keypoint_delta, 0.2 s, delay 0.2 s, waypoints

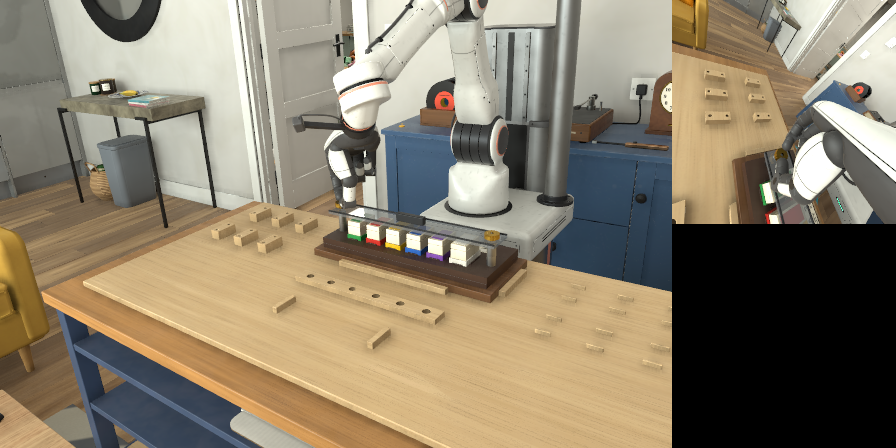R -13 413 1131, -1 100 0, -17 0 99, 6, tips 24 46 154, 26 85 156, 9 62 95, -14 57 85, -30 57 76. Base. Camera 1358, -3 37 93, 100 7 0

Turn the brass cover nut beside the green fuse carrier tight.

R499503496484500512519500491t502511496i501491496m500502495r499501497l500502496 B500500500
